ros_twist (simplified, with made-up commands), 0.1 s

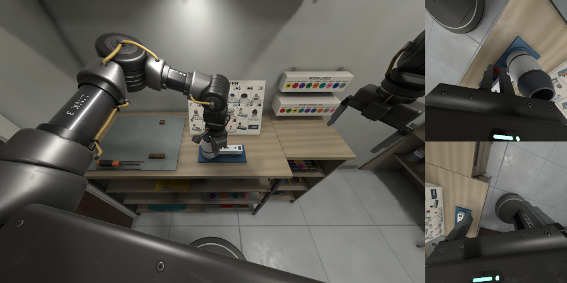R 485 -311 341, 0 0 -100, -73 -69 0, 110. L 500 86 128, 0 0 -100, 81 58 -1, 15. Base. Camera 126 16 636, 64 14 -76, 21 -98 0

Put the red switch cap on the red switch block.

right_twist: {linear: {x: 0.000, y: 0.000, z: 0.000}, angular: {x: 0.00, y: 0.00, z: 0.00}}
right_gripper: {position: 0.110}
left_twist: {linear: {x: 0.114, y: -0.070, z: -0.029}, angular: {x: -0.02, y: -0.06, z: -0.64}}
left_gripper: {position: 0.010}
cmd_vel: {linear: {x: 0.000, y: 0.000}, angular: {z: 0.00}}
